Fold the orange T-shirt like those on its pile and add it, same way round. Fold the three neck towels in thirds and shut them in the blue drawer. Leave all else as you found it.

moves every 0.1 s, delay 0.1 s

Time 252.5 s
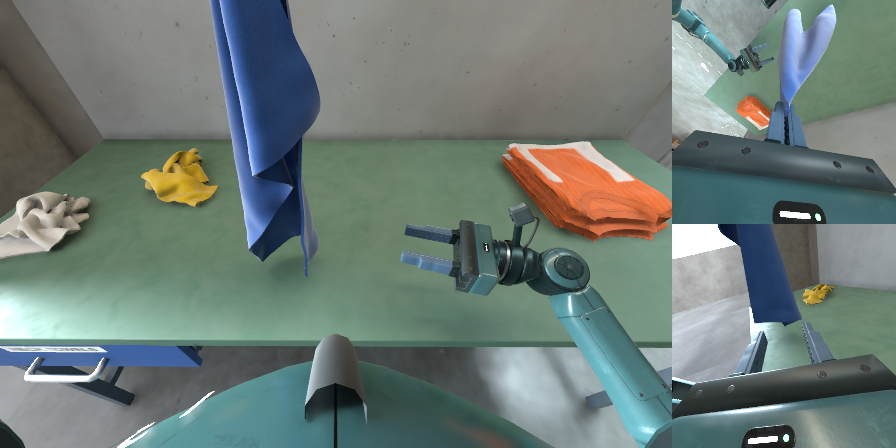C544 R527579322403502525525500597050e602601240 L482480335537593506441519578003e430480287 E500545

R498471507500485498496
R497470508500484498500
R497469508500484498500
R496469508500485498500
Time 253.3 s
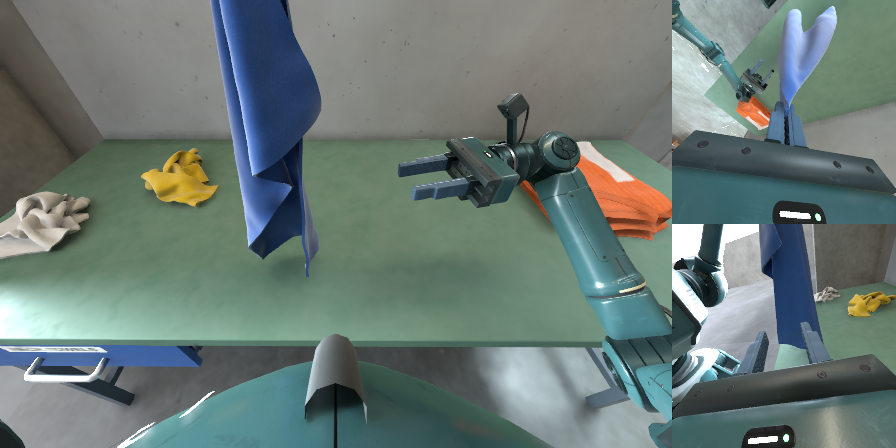C544 R524552329403508478478500598046e598586280 L482480335537593506441519578003e430480287 E500545

R486467508501487498500
R484468508501487499500e479471536
R482468507500487499500
R480471507500487498500
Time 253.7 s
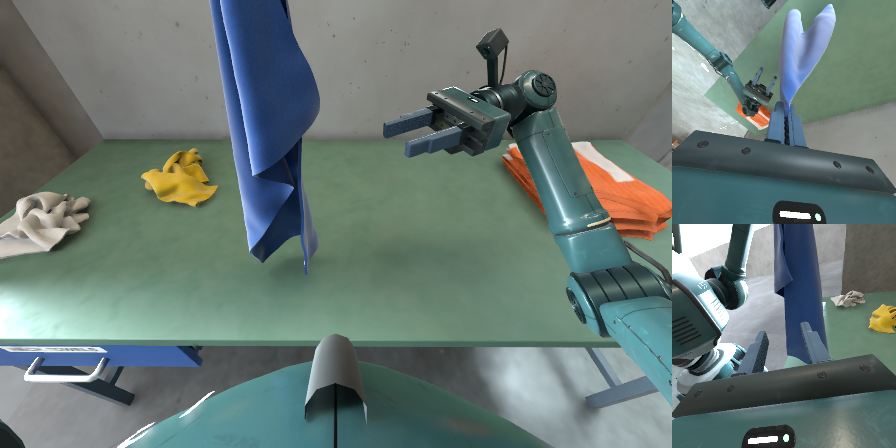C544 R517538333409511459459500591046e588574296 L482480335537593506441519578003e430480287 E500545

R478473506501486498494
R477478504501485498500
R477485501501485499500
R478491495501487500500
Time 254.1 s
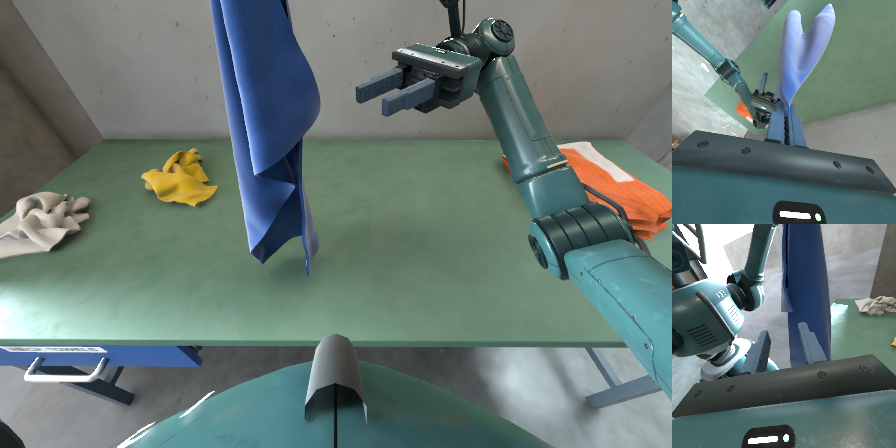C544 R508529335421514440439500579040e573560308 L482480335537593506441519578003e430480287 E500545

R480496489500489500500
R485498488500492500500
R490499490500495500500
hold
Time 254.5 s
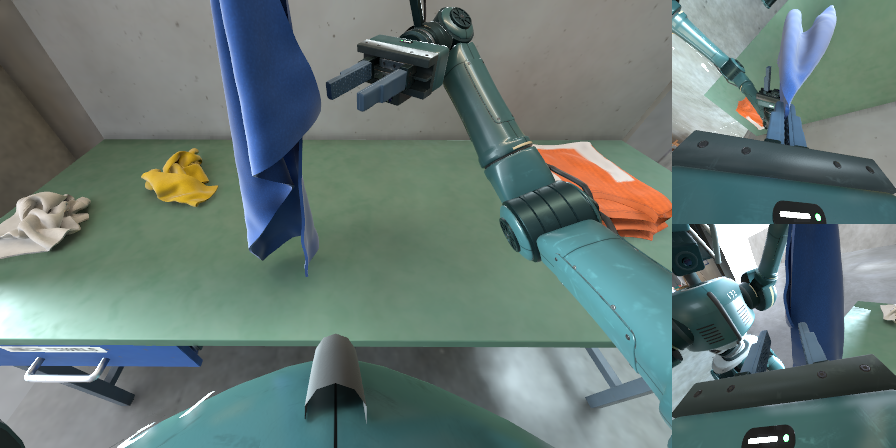C544 R501528330430514430430500571040e566558310 L482480335537593506441519578003e430480287 E500545

hold
R500500500500500500500
hold
hold
hold
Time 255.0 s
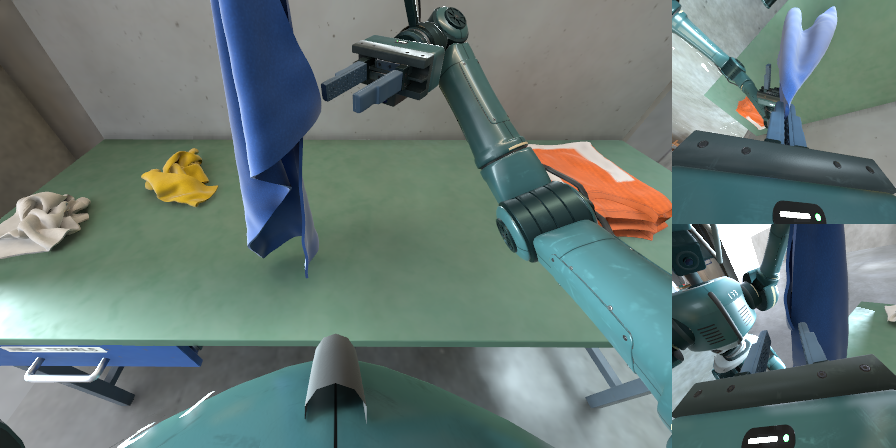C544 R500528330430514430429500571040e565558310 L482480335537593506441519578003e430480287 E500545

hold
R497500498
R494501495
R491503491
R489503489
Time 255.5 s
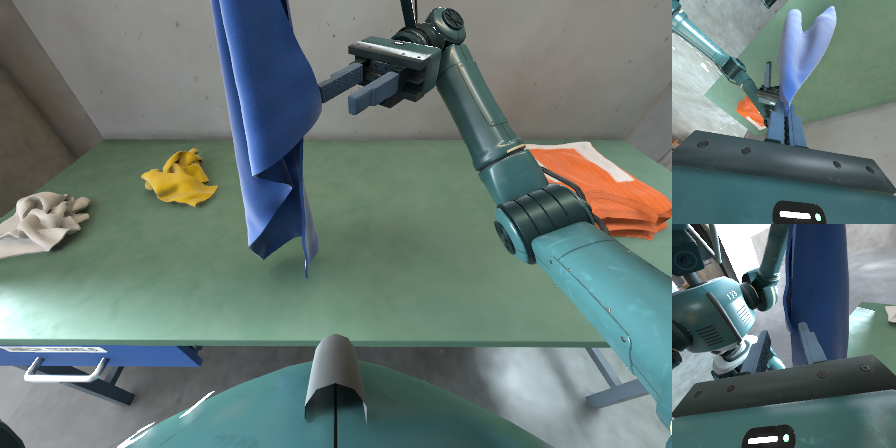C544 R499528328430514430429500571040e565559309 L482480335537593505441519578003e430480287 E500545

R488503488
R488503488
R490502490
R493501493
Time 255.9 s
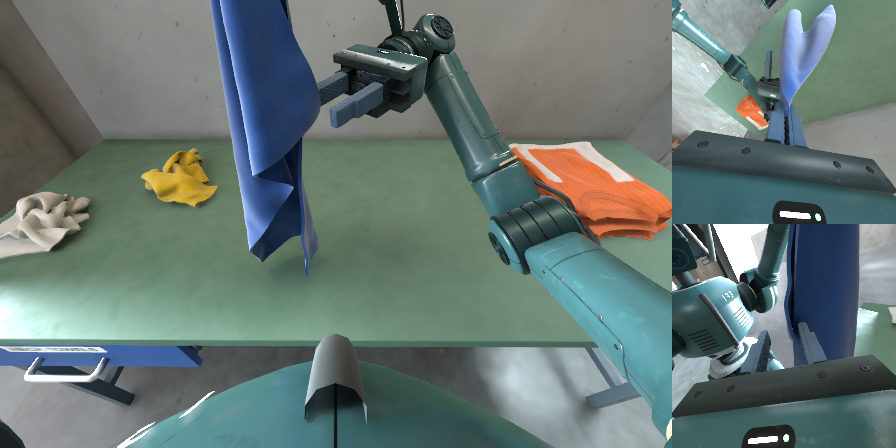C544 R493529323430514430429500571040e564564308 L482480335537593505441519578003e430480287 E500545

hold
hold
hold
R499500501500500500487
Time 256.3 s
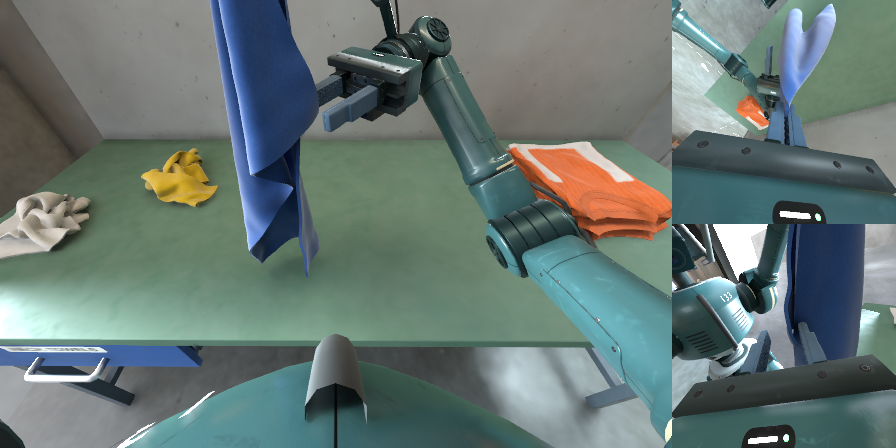C544 R492529322430514430429500571040e564564308 L482480335537593506441519578003e430480287 E500545

R498500502500500500460
hold
hold
R500500500
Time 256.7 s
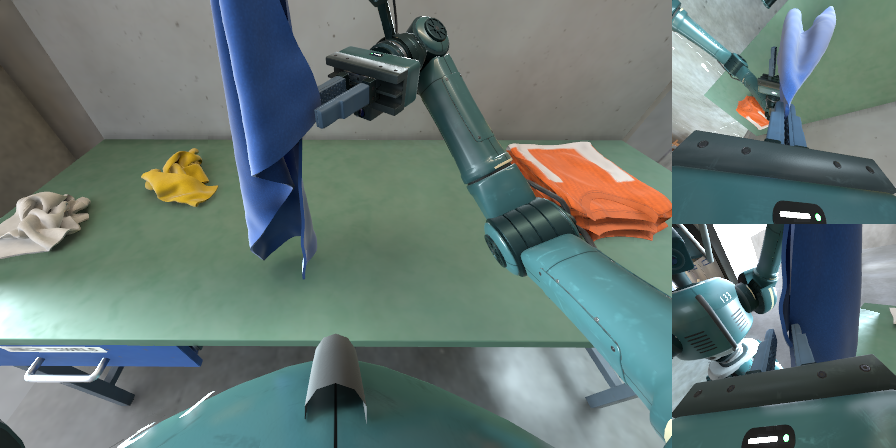C544 R492529322430514430429500571013e563564308 L482480335537593506441519578003e430480287 E500545

hold
hold
hold
hold
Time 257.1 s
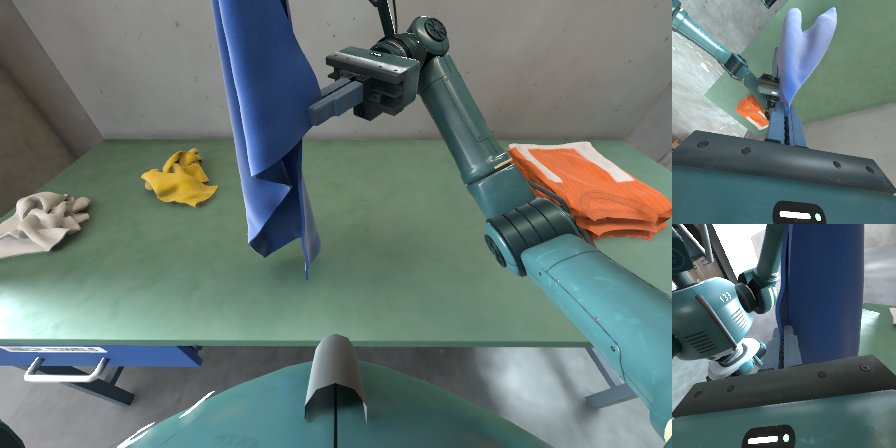C544 R492529323430514430429500571003e563564308 L482480335537593506441519578003e430480287 E500545

hold
hold
hold
hold
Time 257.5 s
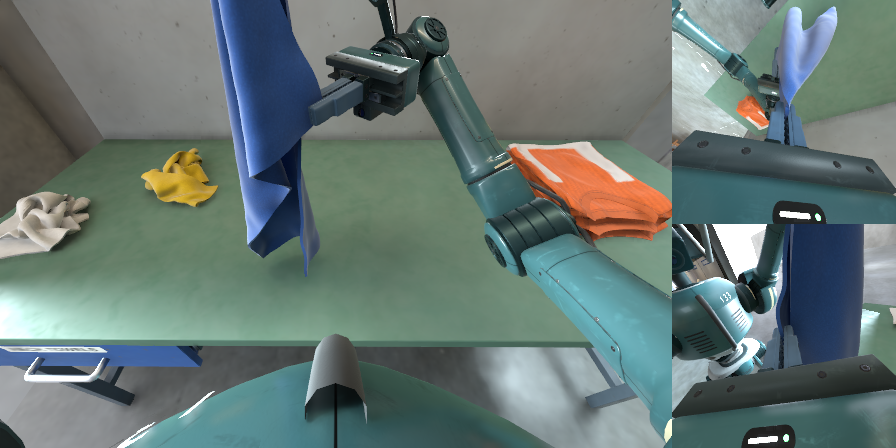C544 R492529323430514430429500571003e563564308 L482480335537593506441519578003e430480287 E500545

hold
hold
hold
hold
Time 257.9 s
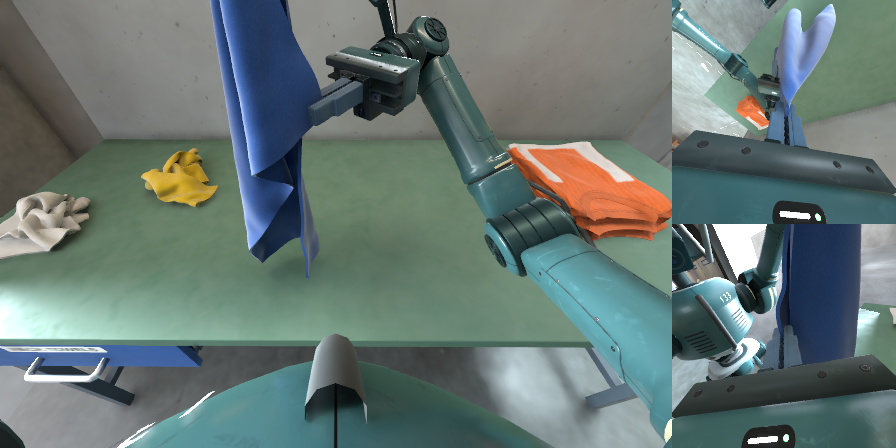C544 R492529323430514430429500571003e563564308 L482480335537593506441519578003e430480287 E500545

hold
hold
hold
hold
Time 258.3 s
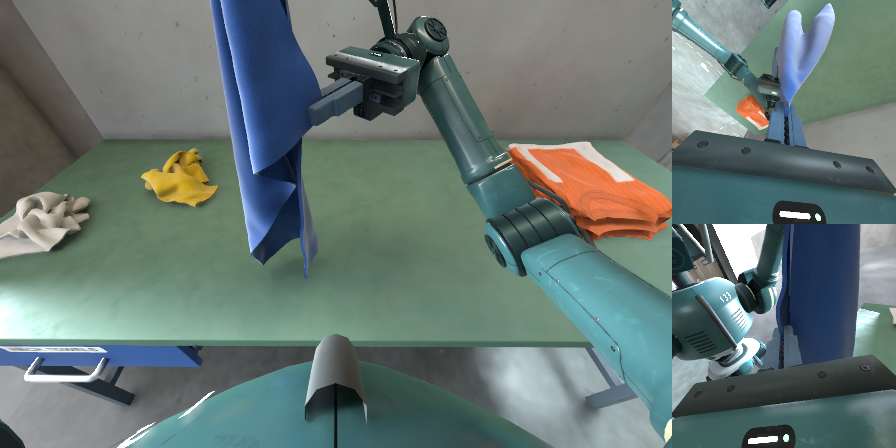C544 R492529323430514430429500571003e563564308 L482480335537593506441519578003e430480287 E500545

hold
hold
hold
hold
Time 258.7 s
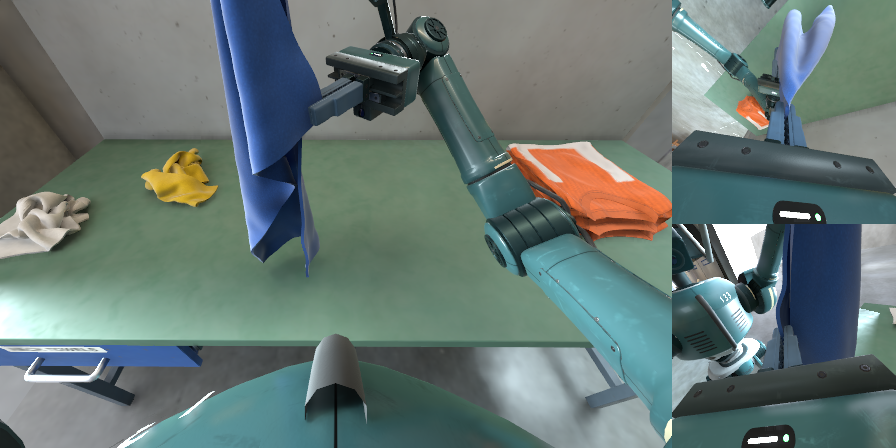C544 R492529323430514430429500571003e563564308 L482480335537593506441519578003e430480287 E500545

hold
hold
hold
hold
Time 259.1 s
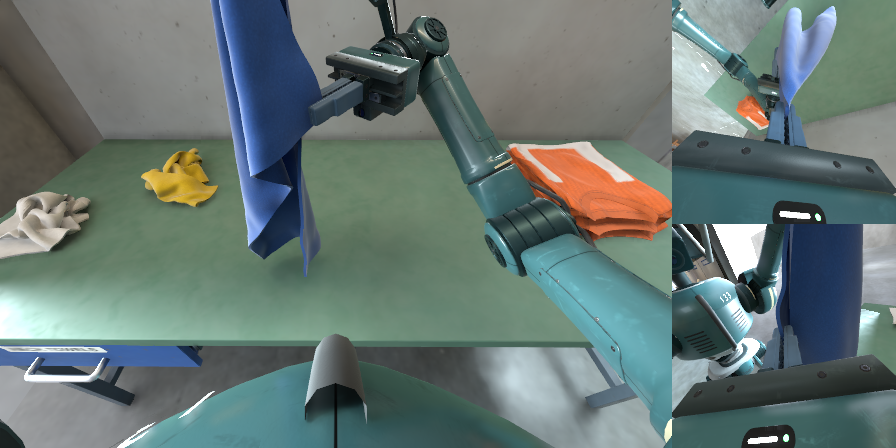C544 R492529323430514430429500571003e563564308 L482480335537593506441519578003e430480287 E500545

hold
hold
hold
hold
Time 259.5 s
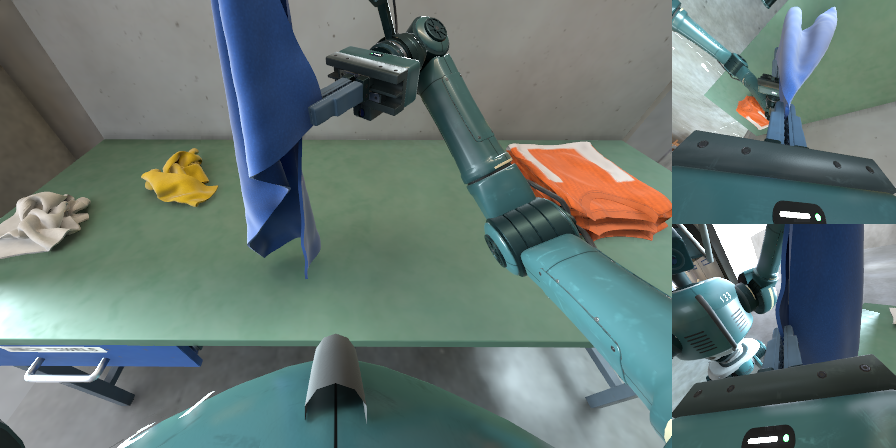C544 R492529323430514430429500571003e563564308 L482480335537593506441519578003e430480287 E500545

hold
hold
hold
hold
hold
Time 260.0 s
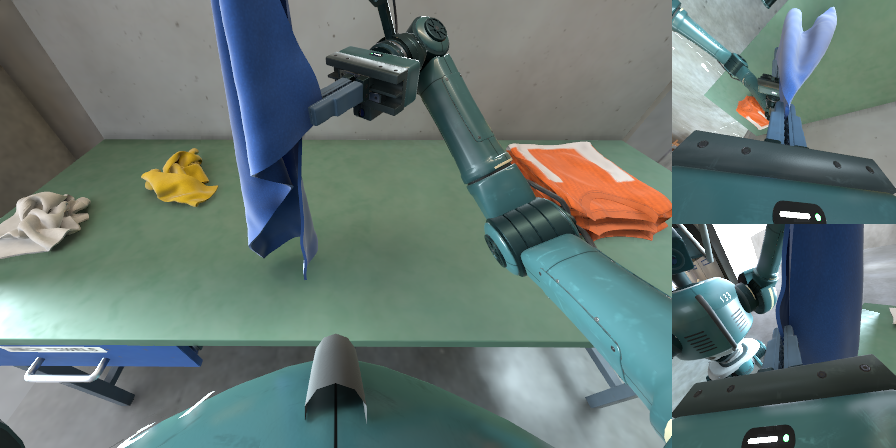C544 R492529323430514430429500571003e563564308 L482480335537593506441519578003e430480287 E500545

hold
hold
hold
hold
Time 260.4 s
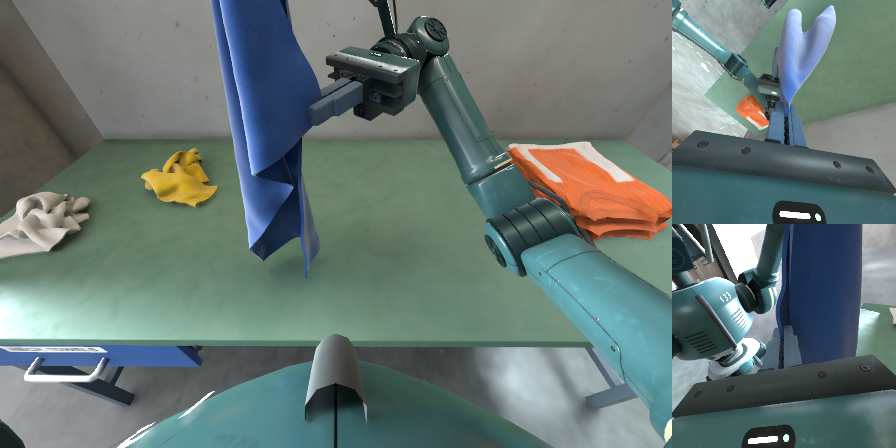C544 R492529323430514430429500571003e563564308 L482480335537593506441519578003e430480287 E500545

hold
hold
hold
R501500501501501499500 L500500501500498500500
R501500502501503498500e508496501 L499500502499495499500
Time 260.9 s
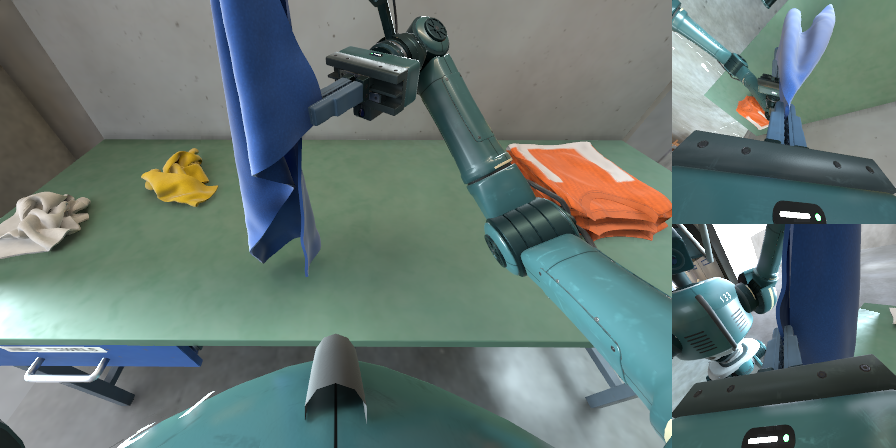C544 R492529323430514430429500571003e563564308 L482480335537593506440519578003e430480287 E500545

R502499502502504497500 L498500503499492498500
R503498503503506496500 L498500503499490498500
R505498505503507495500 L497500504498487497500e492497494
R506498506504509494500 L497500505498484497500
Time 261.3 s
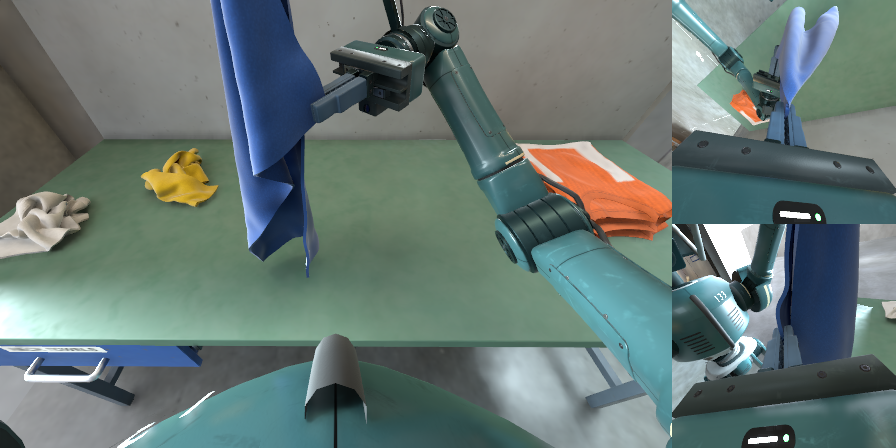C544 R493529324426520436435501576003e568561308 L482480336539592509431522569003e427479286 E500545

R506497506504509493500 L497501506498483497500
R507496507504509493500 L497501506498483496500
R507496508504509494500 L497501507498483496500
R507496508505510494500 L497501507498482496500
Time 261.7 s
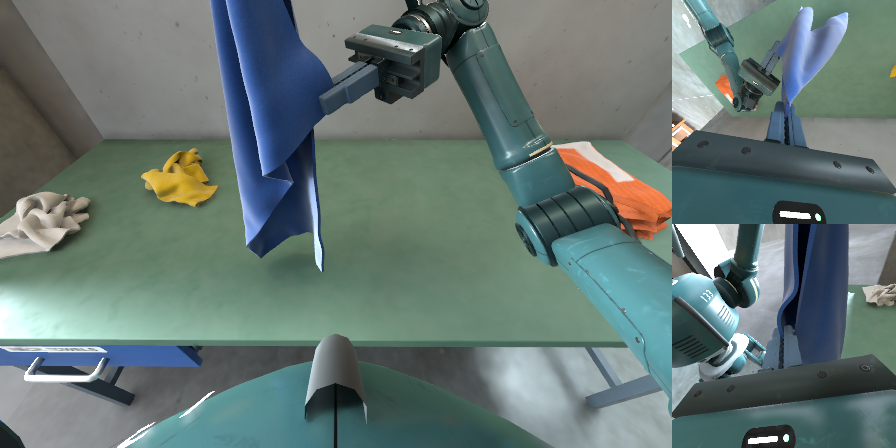C544 R495528326421530446444502583003e572558308 L481480339541590515419528552003e424479284 E500545

R507496508504509494500 L497501507498483496500
R508495509504509493500 L497502507498483496500
R508495509504509493500 L497502507497483497500
R509495509505510494500 L497501507497483497500
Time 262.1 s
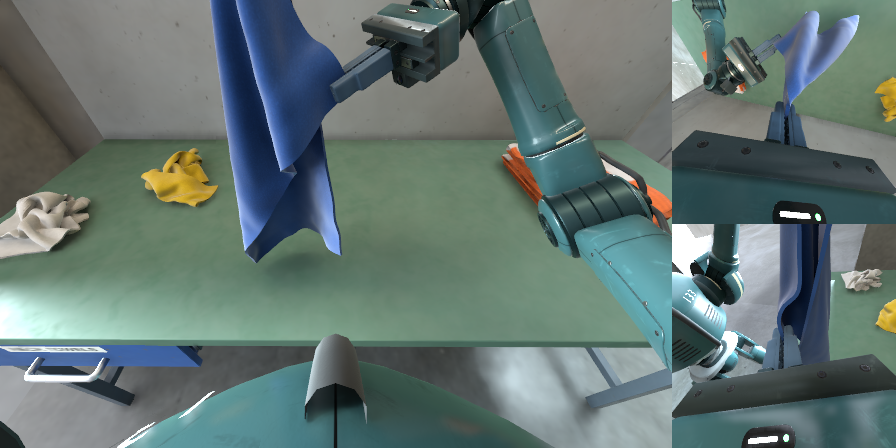C544 R499526330418542461457501590003e579552308 L479481342541588524410535525003e421479282 E500545

R510494509505509494500 L498501508498483496500
R510494510506509493500 L498502508499483496500
R510494511506509492500 L497503508499483496500
R512492511507509493500 L497503508498483496500
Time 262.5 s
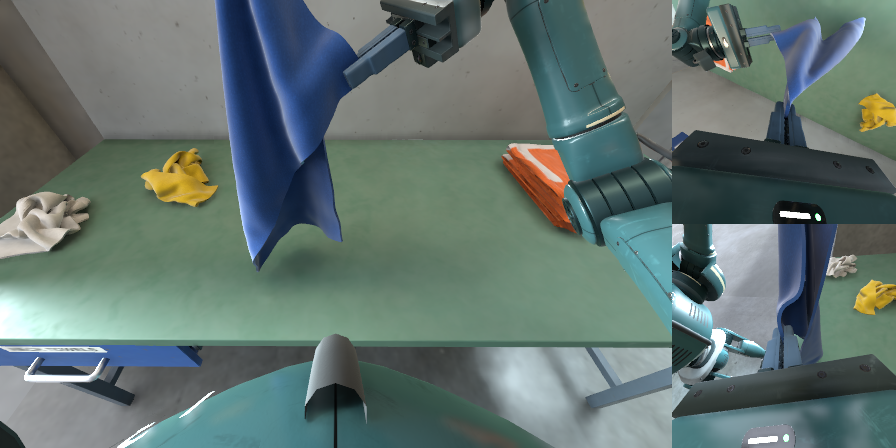C544 R503524334418551474469498595003e582548308 L478482345539587530408540504003e419478281 E500545

R513492512507509493500 L497503509498483496500
R514492513507509493500 L498503509498483497500
R514491514506509493500 L498503509498483497500
R514490514507510492500 L498503510499482496500
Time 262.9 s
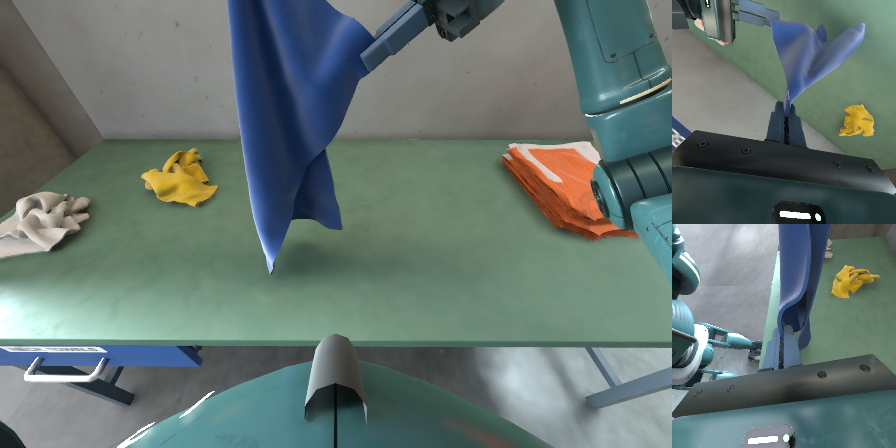C544 R509520340423563492482490598003e586539307 L477483350535586538414545477003e419477280 E500545

R513491514507509492500 L497504510499483496500
R512491514507509493500 L497505510498483496500e505496496
R511490515506509493500 L498505511498483497500
R511490515506509493500 L499504510499483497500
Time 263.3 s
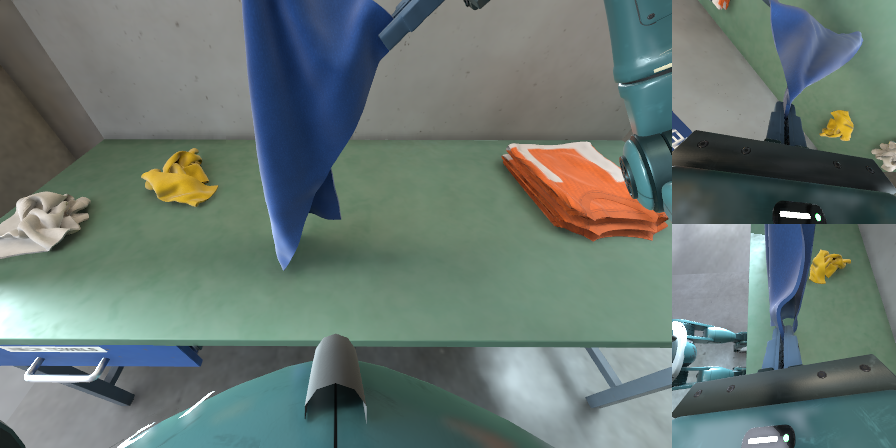C544 R515515346430571509494482598003e588532306 L476485354529585544426549454003e421476279 E500545

R509490515507508490500 L499505511499483496500
R508490515508507487500 L498506511499483496500
R508490515508507486500 L498507511499483496500
R508490516507507486500 L499507511499483496500
